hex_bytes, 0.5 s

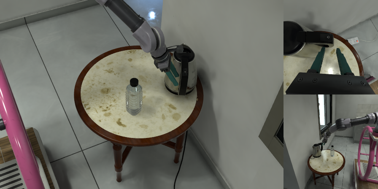R 170 1228 1107, 46 89 -3, -11 2 -99, 38. Camera 1898, 2 77 64, 100 -2 0

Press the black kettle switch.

9BF87F54F8008007FF858
